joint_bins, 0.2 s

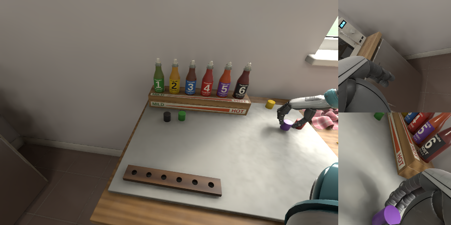R joints -18 54 76 76 86 -95 -60, 272 -684 49, 5 2 -100, 96 26 5, 24, tips 15 28 124, 25 67 125, 7 68 125. L joints 121 84 -53 118 96 -105 34, 402 398 323, 0 0 -100, -100 0 0, 96, tips 15 12 123, 21 -106 124, 4 -106 125. Torso joints 184. Base. Head -36 39. Camera 193 -50 448, 63 -45 -63, -58 -81 0

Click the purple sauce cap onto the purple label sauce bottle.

128 132 133 141 130 122 144 25 128 128 128 128 128 128 128 128 128 128 128 128 128 128 128 128 255 128 128 128 128 128 128 128 128 128 128 128 128 128 128 128
